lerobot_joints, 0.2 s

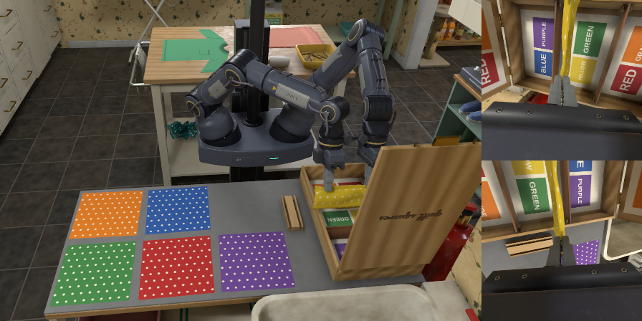R joints -40 59 3 49 -30 74 -43, 567 135 173, 29 -1 -96, 96 0 29, 2. L joints 3 25 7 83 -27 58 -78, 567 259 172, 29 0 -96, -96 -1 -29, 2. Torso joints 490. Base. Camera 1396 -219 946, -78 9 -62, 11 99 2
{"right_j1.pos": -40.1, "right_j2.pos": 58.8, "right_j3.pos": 3.0, "right_j4.pos": 49.2, "right_j5.pos": -30.0, "right_j6.pos": 74.5, "right_j7.pos": -42.7, "right_grip.pos": 2, "left_j1.pos": 3.0, "left_j2.pos": 24.9, "left_j3.pos": 7.4, "left_j4.pos": 82.8, "left_j5.pos": -27.4, "left_j6.pos": 58.3, "left_j7.pos": -77.8, "left_grip.pos": 2, "t1.pos": 490.3, "forward.pos": 0.0, "left.pos": 0.0, "turn_left.pos": 0.0}

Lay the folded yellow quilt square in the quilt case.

{"right_j1.pos": -42.6, "right_j2.pos": 64.6, "right_j3.pos": 2.4, "right_j4.pos": 41.5, "right_j5.pos": -31.0, "right_j6.pos": 75.2, "right_j7.pos": -41.6, "right_grip.pos": 0, "left_j1.pos": 7.3, "left_j2.pos": 24.8, "left_j3.pos": 7.2, "left_j4.pos": 82.4, "left_j5.pos": -26.5, "left_j6.pos": 54.7, "left_j7.pos": -82.5, "left_grip.pos": 0, "t1.pos": 490.2, "forward.pos": -0.1, "left.pos": -0.1, "turn_left.pos": 0.0}
